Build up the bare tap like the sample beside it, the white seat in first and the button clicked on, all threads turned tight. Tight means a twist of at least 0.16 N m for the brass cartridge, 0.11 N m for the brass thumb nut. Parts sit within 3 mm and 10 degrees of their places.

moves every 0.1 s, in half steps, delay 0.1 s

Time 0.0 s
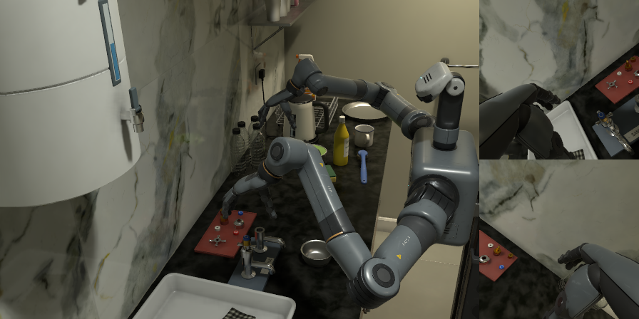C527 R522679664500600500405500532096t517487622i529606624m506607625r482607621e621668693 L496684532500600499595500469096t517513622i529394623m506393625r482393621e561688463

hold
Rm500498500
Rm500481499r501490501
Rm500456486r504458495
Ri500499500m500444464r505436468
Rm500456457r504446448
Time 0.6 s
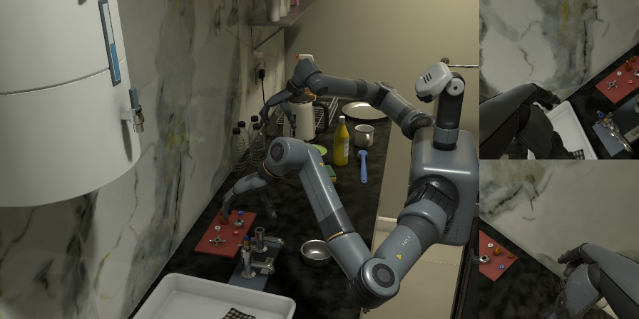C527 R522679664500600500405500532087t517487622i529606624m506576619r484581621e621668693 L496684532500600499595500469096t517513622i529394623m506393625r482393621e561688463

Rm500479467r501474452
hold
Rm500498493r500500492
Rm500500495r500500497
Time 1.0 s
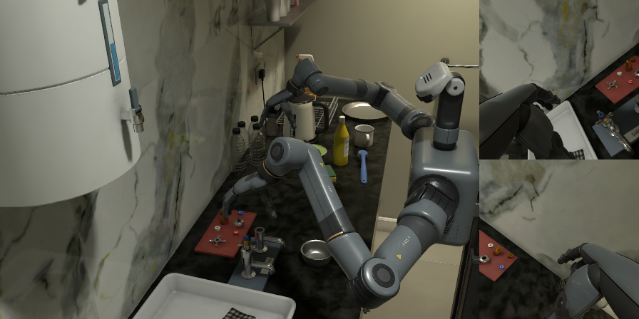C527 R522679664500600500405500532071t517487622i529605624m506544579r487540569e621668693 L496684532500600499595500469096t517513622i529394623m506393625r482393621e561688463

R500494500 L500494500
R500480500e500482500 L500480500e500482500
R500464500e500464500 L500464500e500464500
R502454500e500456500 L502454500e500456500
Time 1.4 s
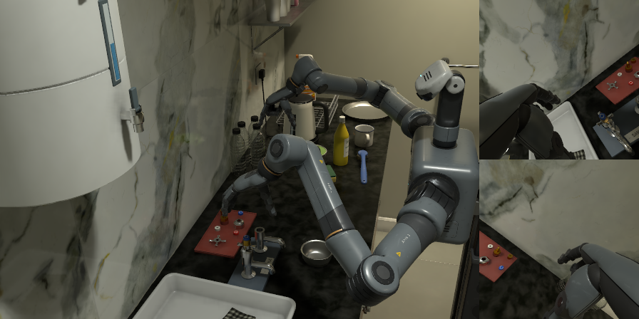C527 R522676664500600500405500532071t517487622i529605624m506544575r487540567e621667692 L496681532500600499595500469096t517513622i529394623m506393625r482393621e561687463

R502456500e500456500 L502456500e500456500
R500462500e502458500 L500462500e502460498
R500476500e502472500 L500478500e502472500
R500492500
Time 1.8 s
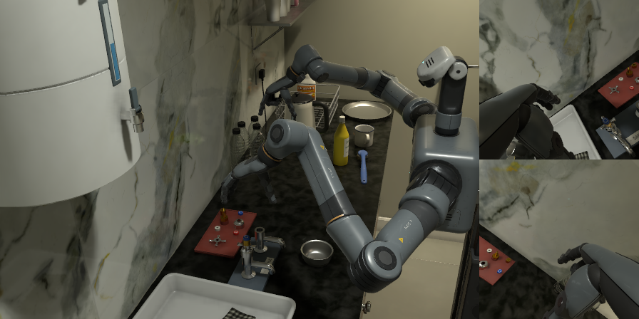C527 R522667664500600500405500532071t517487622i529605624m506544575r487540567e621657692 L496672532500600499595500469096t517513622i529394623m506393625r482393621e561677463

hold
hold
hold
L500498500
B499500497
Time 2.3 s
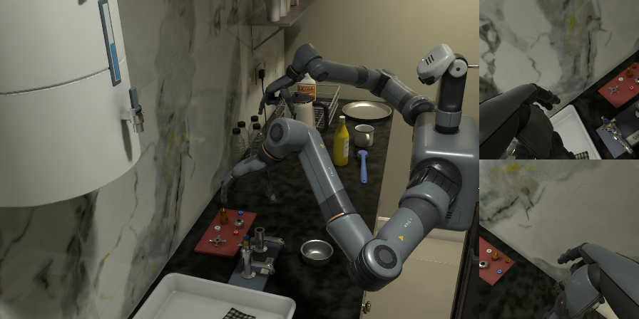C527 R522667664500600500405500532071t517487622i529605624m506544575r487540567e621656693 L496672532500600499595500469096t517513622i529394623m506393625r482393621e561676463

B494500486
B486500469
R506498504 B478501452
L510494505 B473501440
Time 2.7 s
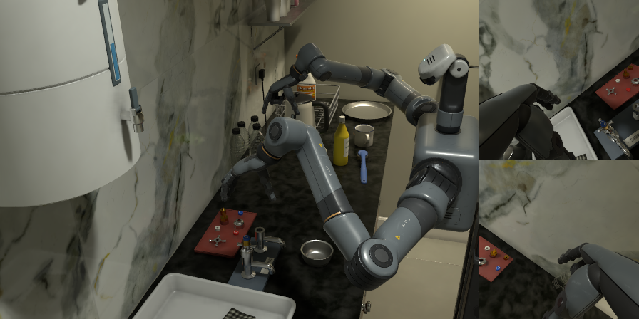C527 R528667668501600500407501535071t517487622i529605624m506544575r487540567e629656692 L496672537501600500594499465096t517513622i529394623m506393625r482393621e560676466

R512496503 B470502434
B469502432
B470502434
B474502442
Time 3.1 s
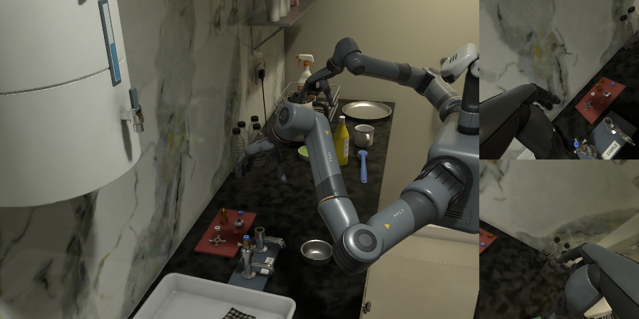C527 R564667684500600500415500553071t517487622i529605624m506544575r487540567e667656688 L507671562500600499585500448096t517513622i529394623m506393625r482393621e554676479

B479501454
B484501468
R494502500 L496502498 B492501484
R492500499 L494502496 B498500499
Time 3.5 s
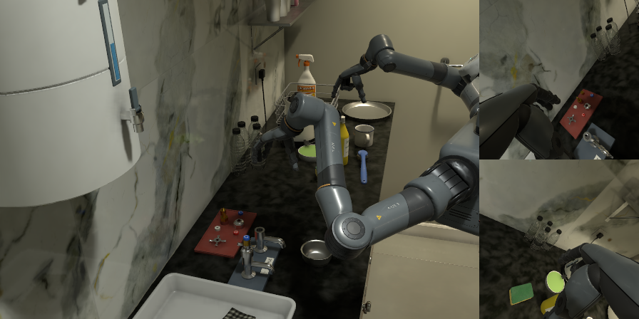C527 R592667691500600500424500565071t517487622i529605624m506544575r487540567e694656680 L518671578500600499577500436096t517513622i529394623m506393625r482393621e551676490

B501500512
B501500523
R498500498 L500500496 B500500533
B499500542
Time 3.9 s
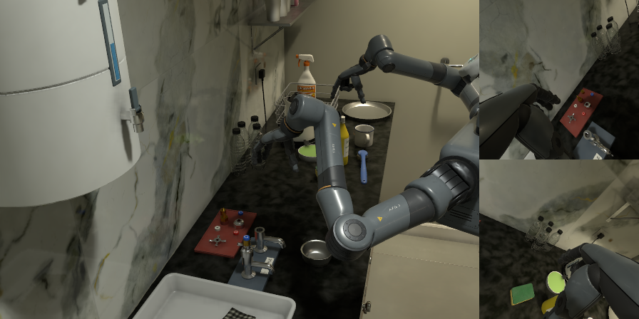C527 R588667689500600500423500563071t517487622i529605624m506544575r487540567e691656680 L516672574500600499578500438096t517513622i529394623m506393625r482393621e553676487

R502498494 B500500550
B500500558
R496500498 L496500498 B500500564
B500500570
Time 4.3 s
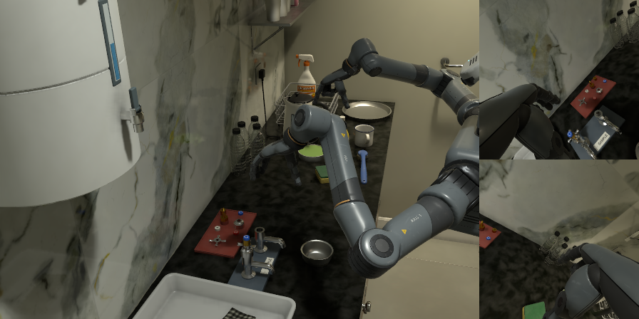C527 R569667675500600500414500551071t517487622i529605624m506544575r487540567e671656682 L515671551500600499586500450096t517513622i529394623m506393625r482393621e564676470

R500498498 B500500574
B500500577
B500500579
L502500500 B500500580
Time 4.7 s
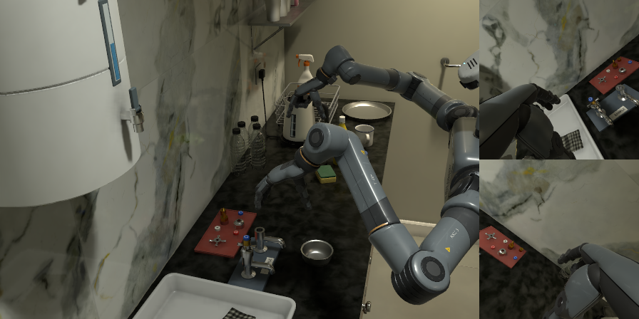C527 R543667650500600500405500531071t517487622i529605624m506544575r487540567e642656680 L519672517500600499595500470096t517513622i529394623m506393625r482393621e585676449

R500500500 B500500579
B500500576
B500500571
B500500566
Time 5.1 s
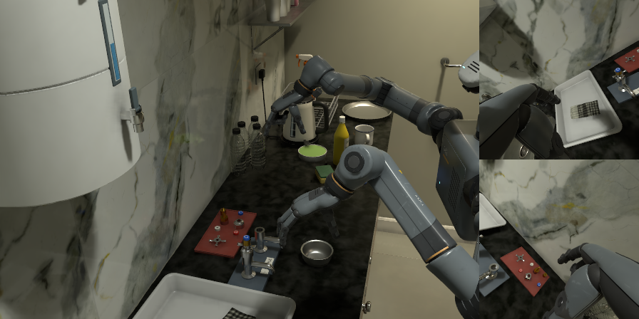C527 R523667617501600500400501507071t517487622i529605624m506544575r487540567e612656670 L531672483500600500600500494096t517513622i529394623m506393625r482393621e612676433

B500500560
B500500552
R500500502 B500501542
L498500502 B500501532
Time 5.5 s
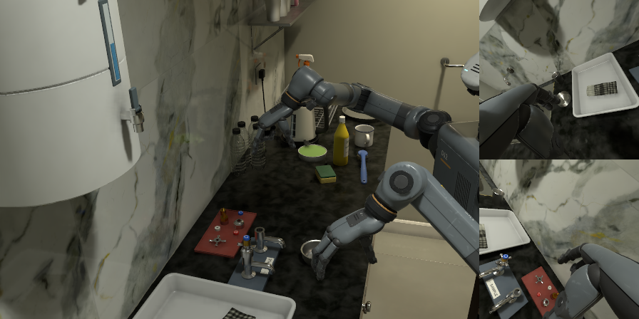C527 R514667589500600500401500488071t517487622i529605624m506544575r487540567e591656657 L546672458500600500599500512096t517513622i529394623m506393625r482393621e635676424

R500500504 B500501523
R500500506 L498498504 B500501513
L498498504
hold
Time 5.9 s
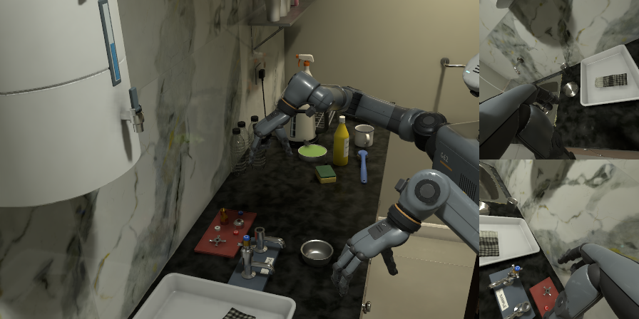C527 R511667578500600500402500481071t517487622i529605624m506544575r487540567e583656651 L554672450500600500598500520096t517513622i529394623m506393625r482393621e644676422

hold
hold
hold
R481522515t500502500i499496501 B500500500
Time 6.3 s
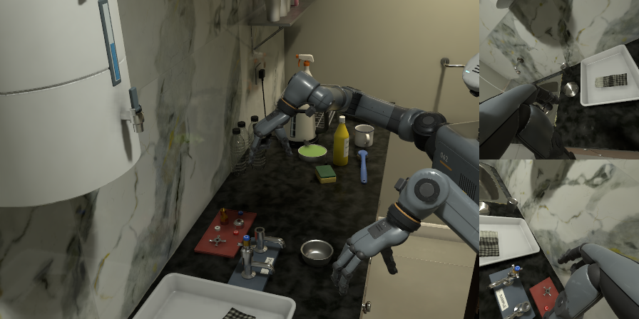C527 R511667578500600500402500481071t517487622i529605624m506544575r487540567e583656652 L553672450500600500598500520096t517513622i529394623m506393625r482393621e644676422

R460548531t500507502i499488502
R449566542t500512502i498484501
R445572544t500514501i499486500
R445576544i499489500
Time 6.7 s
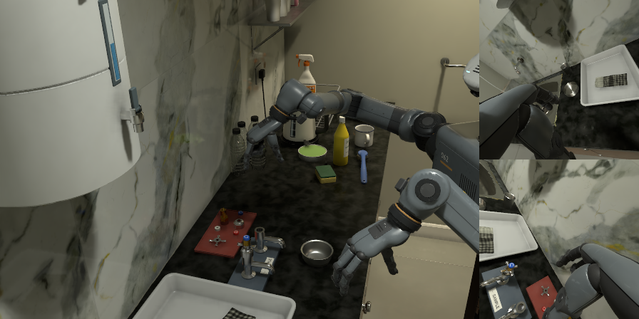C527 R504676584501600500402501481060t517492623i528594625m506544575r487540567e585659653 L553672450500600500598500520096t517513622i529394623m506393625r482393621e644676422

R447576542i499489500
R447576540t500504498i499487500
R447578542t500509500i499488500
R447578542t500513500i500495500
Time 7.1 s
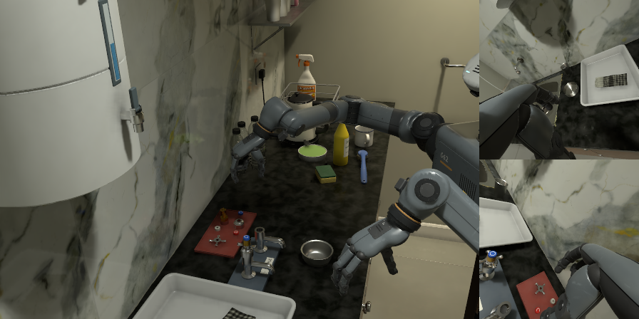C527 R492693593501600500402501481042t517503623i526579625m506544575r487540567e585665654 L553671450500600500598500520096t517513622i529394623m506393625r482393621e644676422

R447578542t500512500i500496500e495524492
R447578542500498502500t500510500
R449576540t500497500
R449578540t500504499i499491498m500500499r500500499
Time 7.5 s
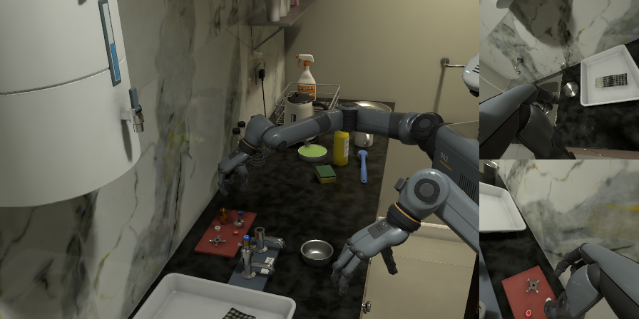C527 R481710603501600500402501480025t517517623i526572625m506544575r487540567e583671652 L553672450500600500598500520096t517513622i529394623m506393625r482393621e644676422

R449578540t500501500i500499500m500500501r500500501
R451576538t500505500i500501500m500500501r500500501
R454570533t500503500i500500501m500500501r500500501
R464556527t500511499i499491498m500500497r500500497
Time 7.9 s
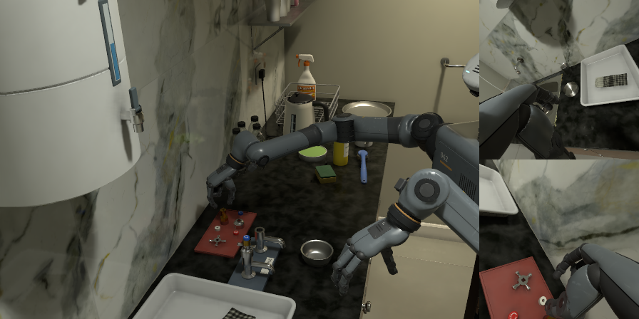C527 R470728612501600500402501480021t517519623i526569625m506544575r487540567e579679645 L553672450500600500598500520096t517513622i529394623m506393625r482393621e644676422

R475540518t500501500i500499500m500500499r500500499
R489522509i501504500
Rt500496501
Rm500500501r500500501
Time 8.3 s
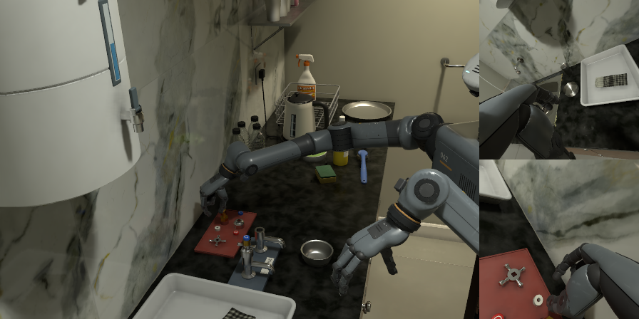C527 R464738616501600500402501480016t517523623i525567624m506544574r487540566e576682639 L553672450500600500598500520096t517513622i529394623m506393625r482393621e644676422

hold
R500502500
R502524502498500500500
R506546506
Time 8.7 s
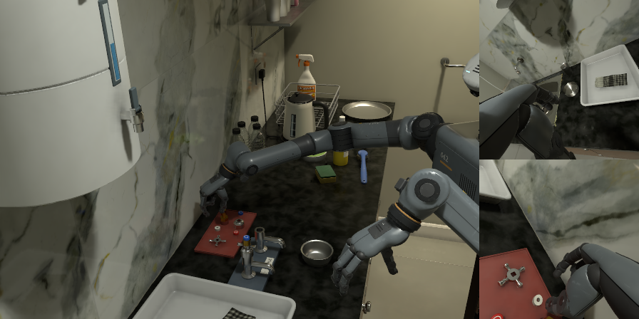C527 R464738616500600501402500480020t517521624i526571625m506544575r487540567e576682639 L553672450500600500598500520096t517513622i529394623m506393625r482393621e644676422

R506552506
R502546504
R502538502
R500526500
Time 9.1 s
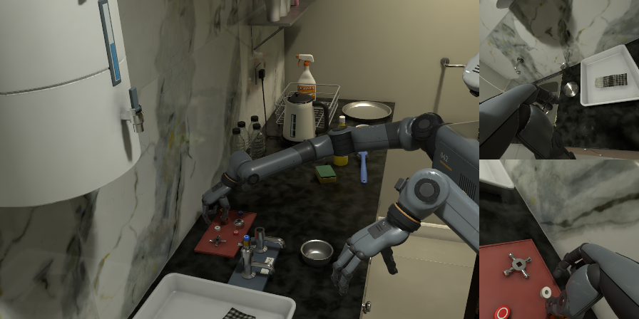C527 R465748617500600500402500480020t517521624i526571625m506544575r487540567e576687638 L553671450500600500598500520096t517513622i529394623m506393625r482393621e644676422

R500516500
R500510500
R500506500
hold
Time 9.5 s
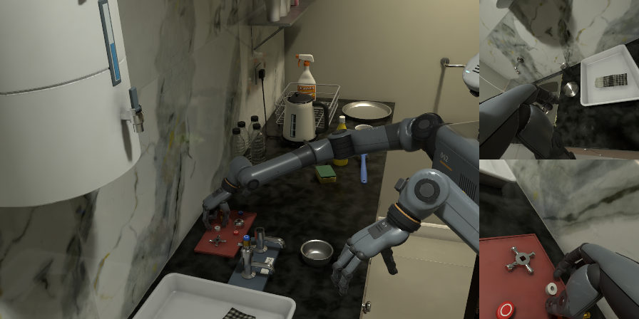C527 R465752617500600500402500480020t517521624i526571625m506544575r487540567e576688636 L553672450500600500598500520096t517513622i529394623m506393625r482393621e644676422

hold
hold
R500500500
R500504500
R500506500
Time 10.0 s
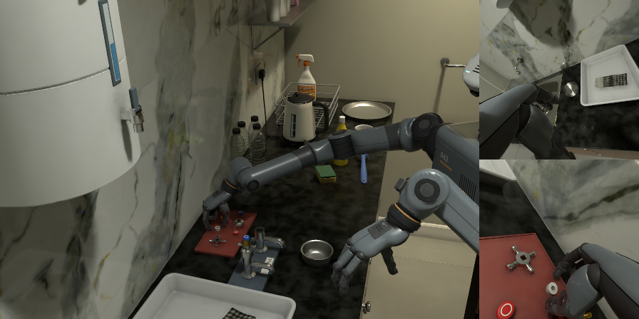C527 R465753617500600500402500480020t517521624i526571625m506544575r487540567e576689636 L553672450500600500598500520096t517513622i529394623m506393625r482393621e644676422

hold
R502504502
R500500500
hold
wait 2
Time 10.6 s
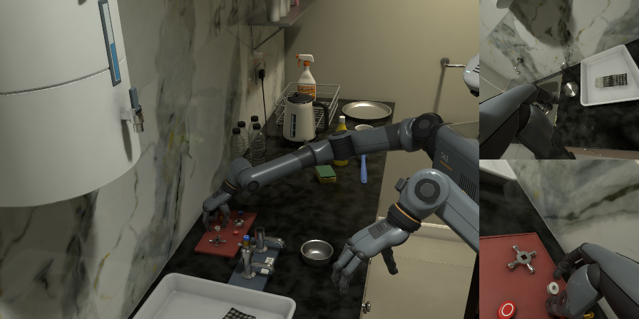C527 R465753617500600500402500480020t517521624i526571625m506544575r487540567e576689636 L553672450500600500598500520096t517513622i529394623m506393625r482393621e644676422

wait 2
R500500502t500507500i500496501
Rt500512500i499491501
Rt500514500i499489500
Rt500503499i500496499
Rt500507498i499492497m500500498r500500498
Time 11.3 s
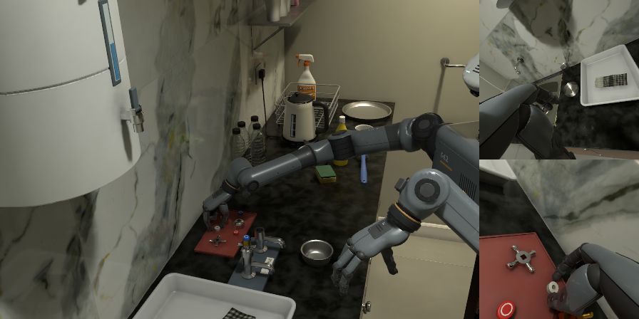C527 R465753617500600500402500480007t517530624i525564626m506544575r487540567e576689636 L553672450500600500598500520096t517513622i529394623m506393625r482393621e644676422

Rm500500497r500500497
hold
R502502500t501506499m500500497r500500497
Ri500495499m500500497r500500497
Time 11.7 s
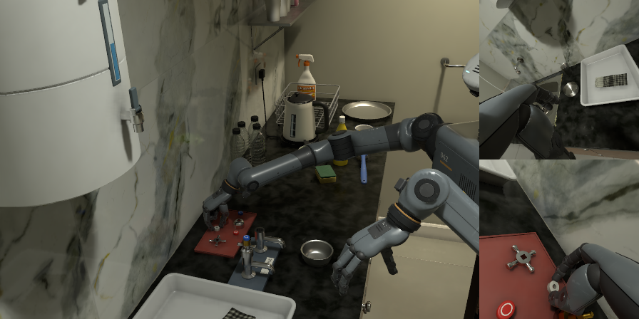C527 R465753617500600500402500480005t516531623i525562624m506544572r487540564e576689636 L553672450500600500598500520096t517513622i529394623m506393625r482393621e644676422

Rm500500497
Rm500500497r500500497
hold
Rt502505499m500500497r500501498
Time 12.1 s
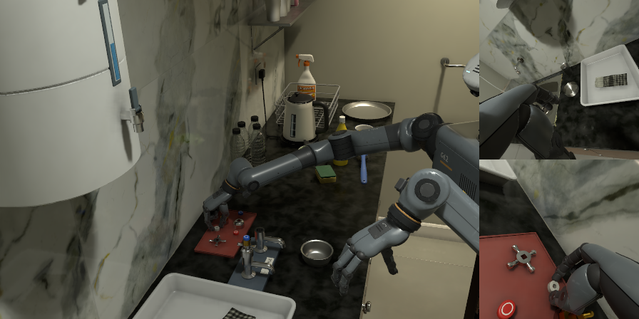C527 R465753617500600500402500480005t516532623i525562625m506544568r487540560e576689636 L553672450500600500598500520096t517513622i529394623m506393625r482393621e644676422

hold
hold
R502492498
R504482496
R509470491
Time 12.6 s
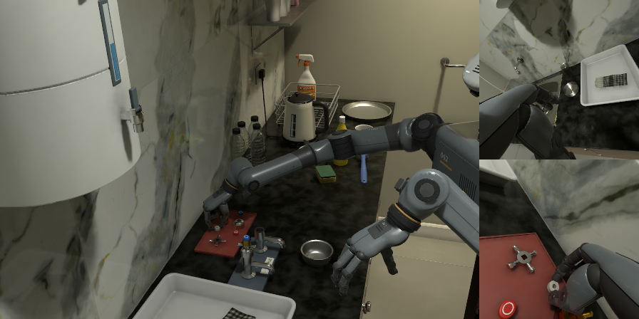C527 R466752617500600500402500480005t517532624i525562625m506544566r487541559e576689636 L553672450500600500598500520096t517513622i529394623m506393625r482393621e644676422

R521462484
R534450471
R547442458
R557442452
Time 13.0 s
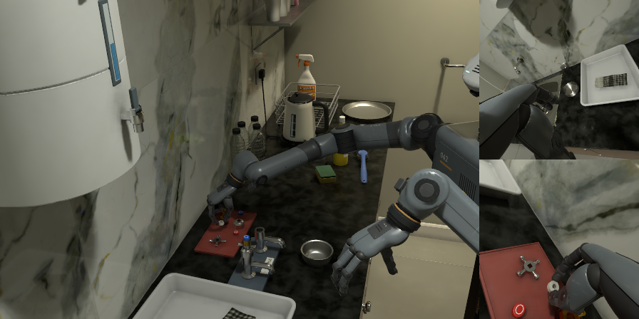C527 R471743612500600500402500480005t517532624i525562625m506544566r487541559e580686643 L553672450500600500598500520096t517513622i529394623m506393625r482393621e644676422

R560446447
R562450445
R564454443
R566456441
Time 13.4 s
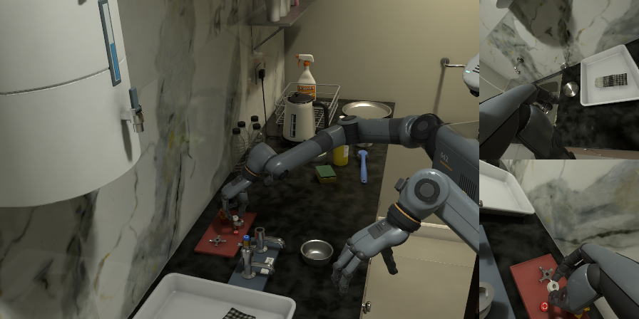C527 R484731600499600500402499480005t517532624i525562625m506544566r487541559e586683652 L553672450500600500598500520096t517513622i529394623m506393625r482393621e644676422

R566458441e511478517
R558466448e507482512
R549474456
R536484469
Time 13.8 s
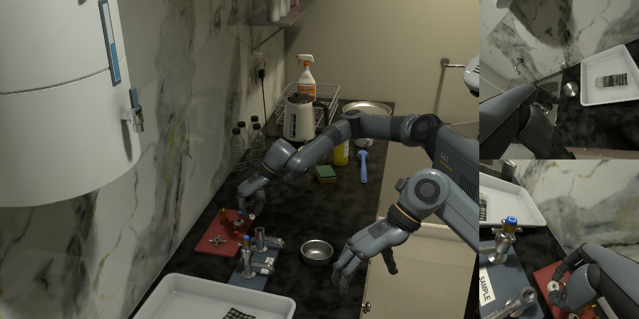C527 R498723588499600499402499480005t517532624i525562625m506544566r487541559e589679655 L553672450500600500598500520096t517513622i529394623m506393625r482393621e644676422

R523494480
R513500489
R504500496
hold
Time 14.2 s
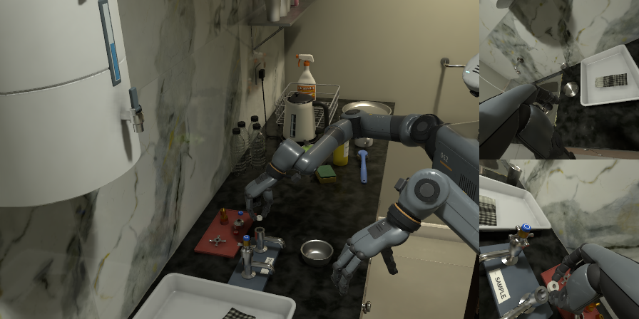C527 R502722584500600499402500480005t517532624i525562625m506544566r487541559e589679656 L553672450500600500598500520096t517513622i529394623m506393625r482393621e644676422

hold
R500518500502500500500
R500534502
R500536502
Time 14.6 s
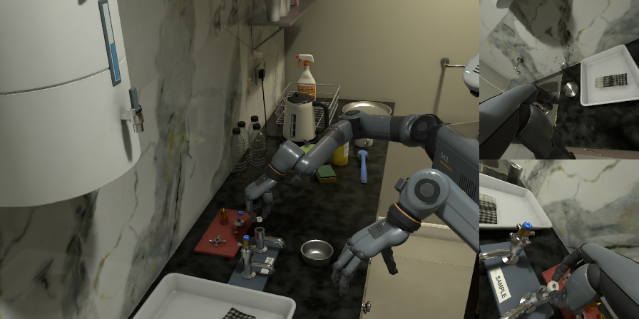C527 R502724584500600500402500480005t517532624i525562625m506544566r487541559e589679656 L553672450500600500598500520096t517513622i529394623m506393625r482393621e644676422

R500532500
R500524500
R502516500
R502508500
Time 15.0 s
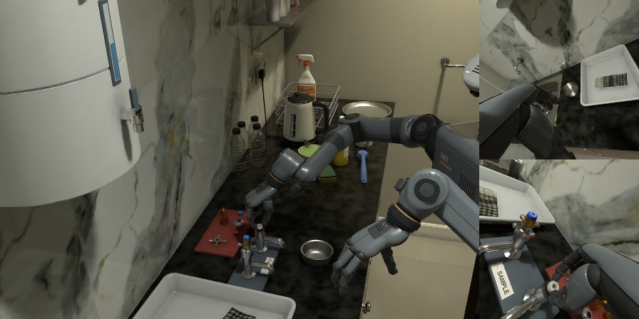C527 R502730585500600500402500480005t517532624i525562625m506544566r487541559e590682655 L553672450500600500598500520096t517513622i529394623m506393625r482393621e644676422

hold
hold
R500504502
R500506502t501504499i499496499
Rt501502500i500499500
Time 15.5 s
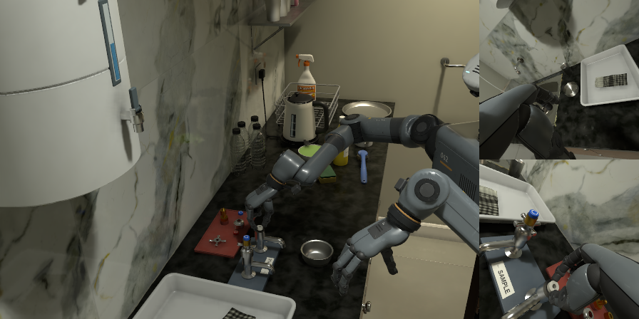C527 R502731585500600500402500480005t517532624i525562625m506544566r487541559e590683655 L553672450500600500598500520096t517513622i529394623m506393625r482393621e644676422

R500502500500498500500t500499500i500501500
Rt500498500i500501500
R500500500500502500500t500498500i500502500
R500498500500502500500t500497500i500502500
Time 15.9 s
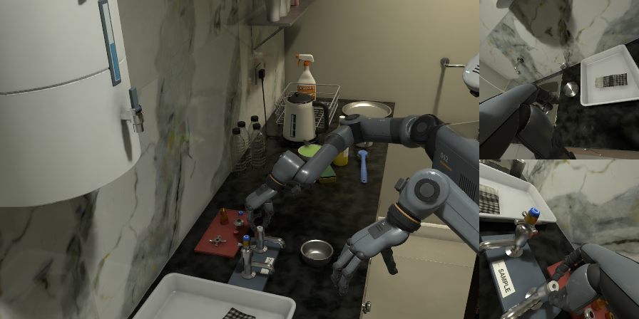C527 R502732585500600500402500479007t517530624i525564625m506544566r487541559e590683655 L553672450500600500598500520096t517513622i529394623m506393625r482393621e644676422

R502498500500498500500t500494500i500506500m500500501r500500501
R502492500t500489500i501510500m500500505r500499504
R500486500500502500500t500489500i501510500m500500506r500499505
R500474500m500500506r500499505
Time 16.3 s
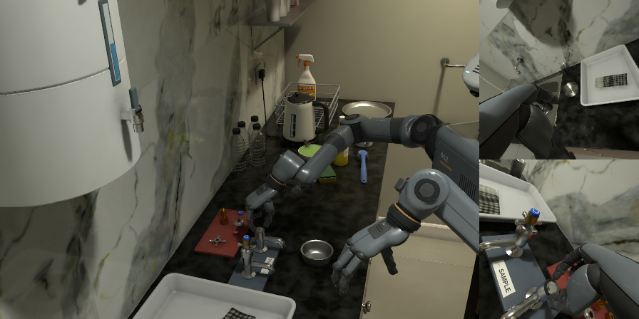C527 R503731585500600500402500479015t517525624i526569625m506544567r487541560e590683655 L553672450500600500598500520096t517513622i529394623m506393625r482393621e644676422

R500466500m500500504r500500504
R500460500m500500503
R500462500
R500476500r500500501
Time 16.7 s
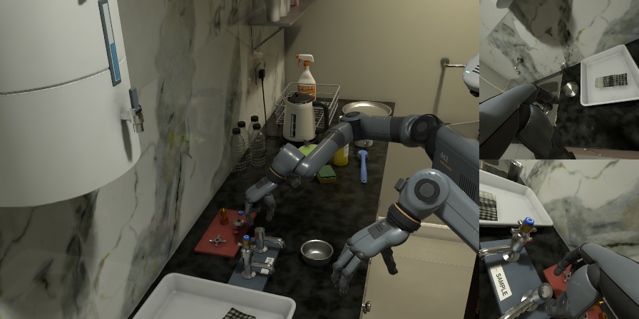C527 R502725585500600500402500480026t517517624i526576625m506544574r487540566e590680656 L553672450500600500598500520096t517513622i529394623m506393625r482393621e644676422

hold
hold
hold
R495498508500502500500
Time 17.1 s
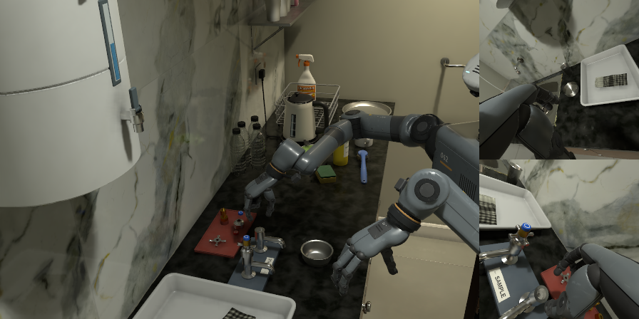C527 R502722585500600500402500480027t517517624i526576625m506544575r487540567e589679656 L553672450500600500598500520096t517513622i529394623m506393625r482393621e644676422

R487498519500504500500
R478500532500506500500
R469506542500506500500
R456512559500508500500e502492504
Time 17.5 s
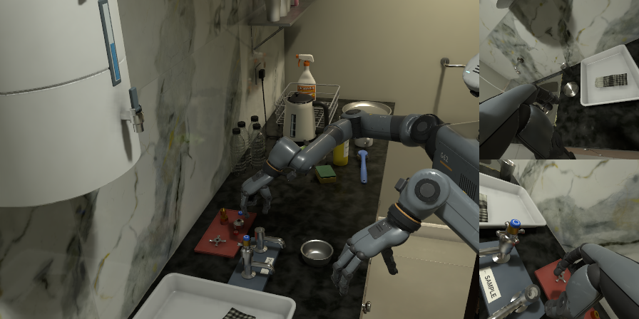C527 R499722590500600500401500483027t517517624i526576625m506544575r487540567e590679656 L553672450500600500598500520096t517513622i529394623m506393625r482393621e644676422

R447518572500510500500
R443522576500510500500
R443526576500508500500
R443528576500510502500
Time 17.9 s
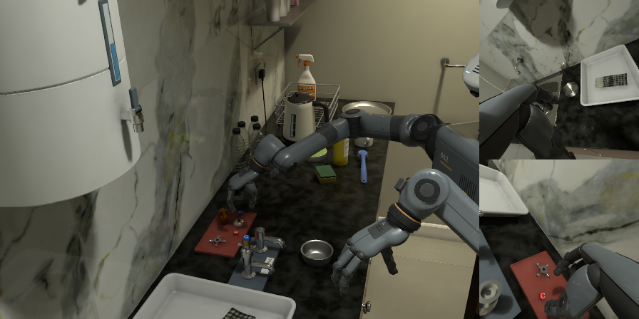C527 R487726606501600500400501490027t517517624i526576625m506544575r487540567e589678656 L553672450500600500598500520096t517513622i529394623m506393625r482393621e644676422

R445530576500510502500
R449534572500510500500
R455536565500510502500
R465536547500508502500
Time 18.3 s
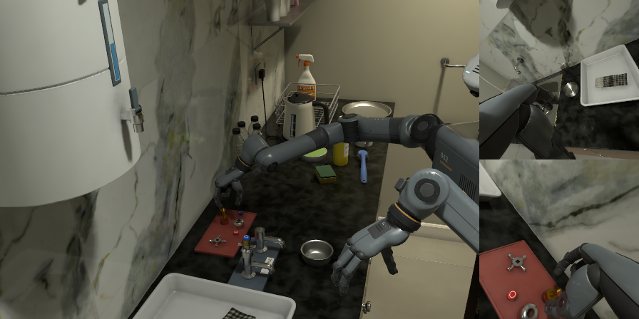C527 R476733622501600500400501497027t517517624i526576625m506544575r487540567e586681652 L553671450500600500598500520096t517513622i529394623m506393625r482393621e644676422

R480530528
R491518513502502502500
hold
R502500500500502500500
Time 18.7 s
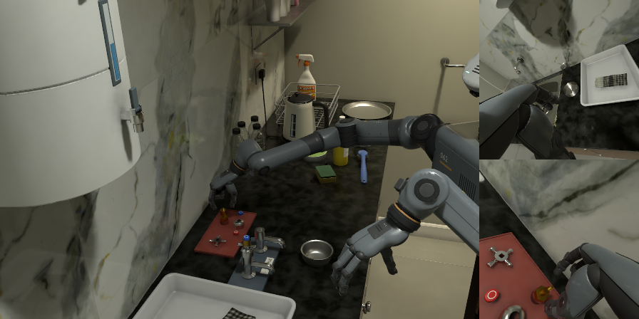C527 R472739628500600500400500500027t517517624i526576625m506544575r487540567e584684649 L553672450500600500598500520096t517513622i529394623m506393625r482393621e644676422

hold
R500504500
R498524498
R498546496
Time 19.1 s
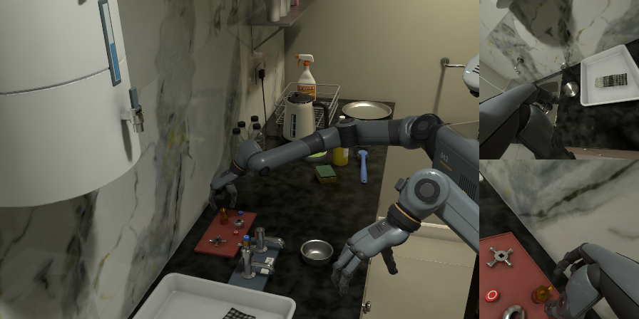C527 R472740628500600500400500501027t517517624i526576625m506544575r487540567e584684649 L553672450500600500598500520096t517513622i529394623m506393625r482393621e644676422

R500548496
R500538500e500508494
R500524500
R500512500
